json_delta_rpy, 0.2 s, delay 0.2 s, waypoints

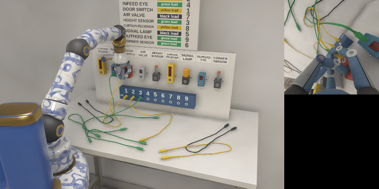R 586 -238 219, 6 -2 -100, 95 -31 6, 12, tips 0 28 99, 7 0 142, -7 0 142. Base. Camera -887 -382 781, 91 2 -41, 1 -100 -2

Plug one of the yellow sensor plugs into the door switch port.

{"arm": {"position": {"x": 6.9, "y": -10.8, "z": -5.6}, "rotation": {"roll": 0.1, "pitch": 0.0, "yaw": -0.3}, "thumb": {"thumb_x": 0.0, "thumb_y": -0.1, "thumb_z": 0.6}, "index": {"index_x": -14.6, "index_y": -1.9, "index_z": -8.6}, "middle": {"middle_x": 14.7, "middle_y": -1.4, "middle_z": -8.7}}, "base": {"forward": -0.1, "left": -0.2, "turn_left": 0.0}}
